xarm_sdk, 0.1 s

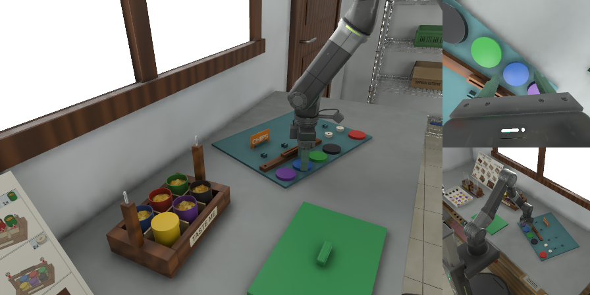R 542 -37 35, 0 0 -100, -42 91 0, 76. Base. Camera 299 759 526, 50 -73 -48, -84 -54 -5
arm.set_servo_cartesian([542.3, -36.9, 35.2, 180.0, -0.3, -155.3])
arm.set_gripper_position(584)
base.move(0.0, 0.0, 0.0)

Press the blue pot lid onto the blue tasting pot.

arm.set_servo_cartesian([542.0, -36.7, 25.0, 180.0, -0.3, -155.3])
base.move(0.0, 0.2, 0.0)
